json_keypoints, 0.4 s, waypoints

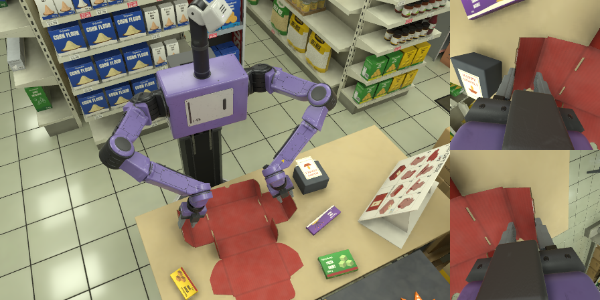R 424 -216 875, -2 -35 -94, -6 -93 35, 43. L 448 215 875, 1 35 -94, -4 -94 -35, 43. Base. Camera 1141 -296 2181, -60 21 -77, 35 94 -1
{"right": {"points": [426.8, -174.5, 987.3, 426.1, -187.2, 864.0, 422.5, -245.8, 886.0]}, "left": {"points": [447.1, 172.9, 987.4, 446.9, 185.4, 864.1, 449.6, 244.1, 885.9]}, "base": [0.0, 0.0, 0.000]}

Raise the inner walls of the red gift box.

{"right": {"points": [429.1, -159.9, 990.2, 430.8, -129.6, 870.3, 427.4, -189.1, 870.0]}, "left": {"points": [447.3, 157.7, 990.1, 444.4, 127.5, 870.2, 447.6, 187.0, 870.0]}}
